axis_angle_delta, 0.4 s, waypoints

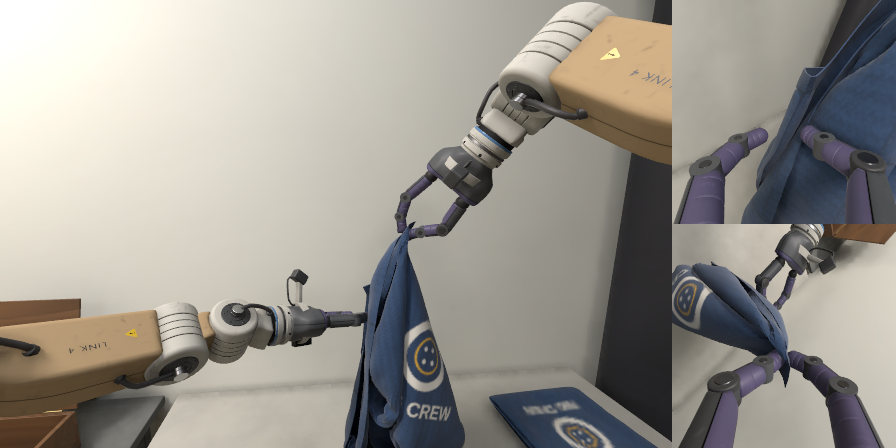R 559 -176 552, 46 45 -76, 43 64 64, 0, tips 0 -7 147, 0 9 148. L 615 -95 373, 49 -85 -20, -79 -53 32, 31, tips 0 24 146, 0 -23 147. Base. Head -6 9. Camera 115 -10 633, 98 -10 -16, -10 -100 0

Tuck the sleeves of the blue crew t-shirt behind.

right position: 0.0 0.0 0.0; thumb: 0.0 3.3 -2.2; index: 0.0 -4.6 -3.6
left position: 1.9 -2.0 0.0; gripper: 0.5; thumb: 0.0 -0.8 -0.2; index: 0.0 1.1 -0.3
